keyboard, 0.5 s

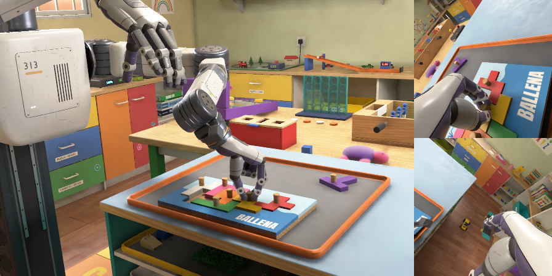R -96 92 737, 0 100 0, 80 0 -60, 96, tips 15 -12 123, 21 106 124, 4 106 125, -13 107 122, -28 104 102. L 70 384 923, 0 100 0, -98 0 -22, 5, tips 15 -36 125, 24 -56 126, 6 -56 125, -10 -42 58, -21 -41 53. Camera 431, -2 26 96, 100 6 0

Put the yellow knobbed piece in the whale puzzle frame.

L> f2 q1 z11 thumb 0 14 2 index 1 -12 2 middle 0 -10 2 ring 0 0 1
